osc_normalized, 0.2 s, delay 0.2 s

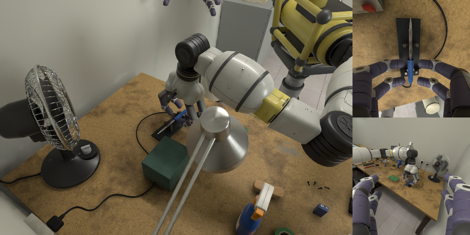R 671 -29 356, 14 96 -24, 98 -9 19, 202, tips 29 -117 235, 29 116 235, -29 116 235, -29 -116 235. L 757 396 33, 9 -13 -99, 68 -71 16, 35, tips 29 30 211, 29 -31 210, -29 -30 210, -29 31 211. Camera 825 1074 718, -5 -70 -72, -100 7 0

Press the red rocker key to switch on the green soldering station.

[0.000, 0.000, 0.000, 0.000, 0.000, 0.000, -1.00, 0.000, 0.000, 0.000, 0.000, 0.000, 0.000, 0.000, 0.000, 0.000, 0.000, 0.000, 0.000, 0.011, 0.066, 0.103, 0.096, -0.052, -0.091, 0.65, 0.000, 0.000, 0.000, 0.000, 0.000, 0.000, 0.000, 0.000, 0.000, 0.000, 0.000, 0.000]
